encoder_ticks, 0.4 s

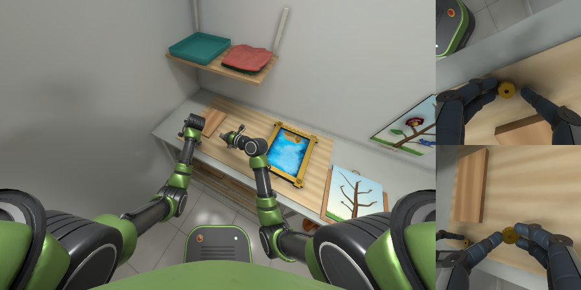R joints -11 1 120 38 -63 120, 575 -51 901, 54 18 -82, -33 -85 -41, 15, tips 0 -16 143, 12 17 145, -12 17 145. L joints -14 21 92 -27 -83 -140, 631 139 825, 0 0 -100, 86 51 0, 35, tips 0 27 145, 12 -26 146, -12 -26 146. Torso joints 543. Base. Head 0 55. Camera 105 0 1538, 57 0 -82, 0 -100 0
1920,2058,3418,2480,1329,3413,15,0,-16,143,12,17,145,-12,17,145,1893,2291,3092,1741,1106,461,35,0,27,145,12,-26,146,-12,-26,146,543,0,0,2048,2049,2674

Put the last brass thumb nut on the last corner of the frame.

1920,2059,3417,2480,1329,3414,0,0,2,136,12,0,139,-12,1,139,1893,2290,3089,1740,1110,462,17,0,16,144,12,-16,145,-12,-16,145,543,0,0,2048,2049,2674
